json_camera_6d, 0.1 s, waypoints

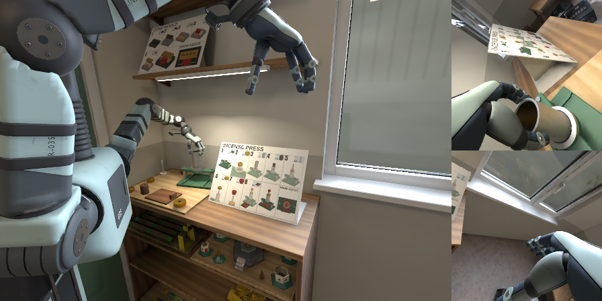R 90 -110 368, 4 96 26, 97 -10 21, 81, tips 13 -10 103, 18 89 104, 3 90 105, -11 90 102. L -168 14 1166, 5 96 26, -93 -5 36, 52, tips 11 -7 104, 20 -72 105, 5 -73 105, -8 -36 47. Base. Camera 507, -5 -96 -26
{"right": {"position": [0.090, -0.110, 0.368], "rotation": [-0.230, -0.247, 0.941, 0.972, -0.102, 0.211], "gripper": 0.081, "thumb": [0.013, -0.010, 0.103], "index": [0.018, 0.089, 0.104], "middle": [0.003, 0.090, 0.105], "ring": [-0.011, 0.090, 0.102]}, "left": {"position": [-0.168, 0.014, 1.166], "rotation": [-0.363, 0.261, -0.895, -0.931, -0.054, 0.362], "gripper": 0.052, "thumb": [0.011, -0.007, 0.104], "index": [0.020, -0.072, 0.105], "middle": [0.005, -0.073, 0.105], "ring": [-0.008, -0.036, 0.047]}, "base": [0.000, 0.000, 0.000]}

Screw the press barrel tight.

{"right": {"position": [0.090, -0.109, 0.368], "rotation": [-0.230, -0.248, 0.941, 0.972, -0.102, 0.210], "gripper": 0.081, "thumb": [0.013, -0.010, 0.103], "index": [0.018, 0.089, 0.104], "middle": [0.003, 0.090, 0.105], "ring": [-0.011, 0.090, 0.102]}, "left": {"position": [-0.167, 0.014, 1.164], "rotation": [0.218, 0.245, -0.945, -0.975, 0.097, -0.200], "gripper": 0.063, "thumb": [0.011, -0.001, 0.104], "index": [0.020, -0.078, 0.105], "middle": [0.005, -0.077, 0.105], "ring": [-0.008, -0.035, 0.050]}, "base": [0.001, 0.000, 0.000]}
